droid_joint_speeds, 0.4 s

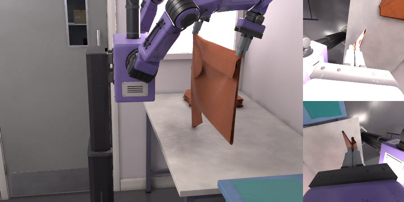R joints 158 34 33 86 19 -138 -14, 436 -282 509, -30 -2 -96, -95 -3 30, 5. L joints 164 -13 -30 89 54 -122 -75, 411 345 510, -29 -1 -96, 96 4 -29, 6. Torso joints 838. Base. Camera -44 -1521 744, 11 94 -31, 99 -11 1

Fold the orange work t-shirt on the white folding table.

[-0.30, 0.09, 0.22, -0.06, -0.48, 0.32, -0.16, 0.92, -0.18, 0.02, 0.01, -0.04, -0.09, 0.40, -0.19, 0.92, -0.001, 0.000, 0.000, 0.000]
